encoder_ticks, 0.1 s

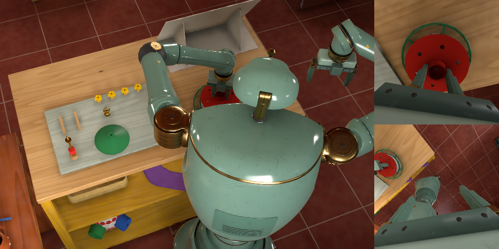R joints 123 57 -82 126 -110 133 -155, 340 -233 1170, 0 -1 -100, 0 -100 1, 110. L joints 93 25 -110 95 106 -81 93, 468 104 853, 0 0 -100, -5 -100 0, 43. Torso joints 325. Camera -683 128 2393, 54 5 -84, 12 -99 2
3447,2701,1118,3486,801,3560,285,110,3103,2334,795,3133,3258,1127,3101,43,325

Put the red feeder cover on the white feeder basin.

3447,2701,1118,3486,801,3560,285,110,3096,2333,794,3129,3250,1132,3098,33,325
